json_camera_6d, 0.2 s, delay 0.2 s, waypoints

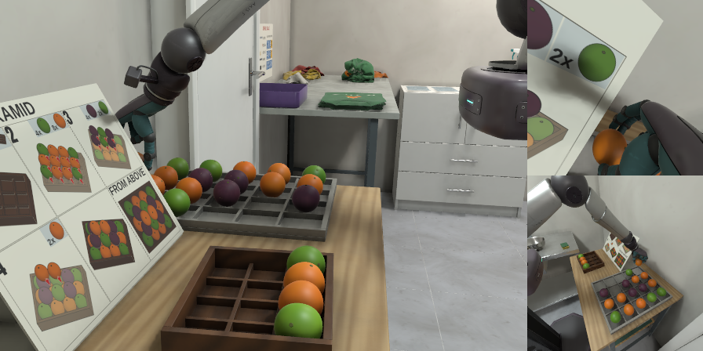R -246 -28 1034, -1 96 27, -88 -13 46, 47, tips 15 15 125, 24 77 125, 6 77 125, -10 41 57, -21 41 52. Base. Camera 1205, 1 -96 -27
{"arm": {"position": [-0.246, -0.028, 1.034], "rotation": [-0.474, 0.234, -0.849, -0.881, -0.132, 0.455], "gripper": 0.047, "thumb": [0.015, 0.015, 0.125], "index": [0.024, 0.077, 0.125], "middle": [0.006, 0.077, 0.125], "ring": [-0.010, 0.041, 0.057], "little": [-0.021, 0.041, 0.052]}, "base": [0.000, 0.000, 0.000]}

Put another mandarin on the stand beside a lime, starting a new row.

{"arm": {"position": [-0.234, -0.027, 1.031], "rotation": [-0.473, 0.236, -0.849, -0.881, -0.127, 0.455], "gripper": 0.034, "thumb": [0.015, 0.027, 0.123], "index": [0.023, 0.073, 0.125], "middle": [0.006, 0.072, 0.124], "ring": [-0.010, 0.043, 0.056], "little": [-0.021, 0.042, 0.051]}, "base": [0.000, 0.001, 0.000]}
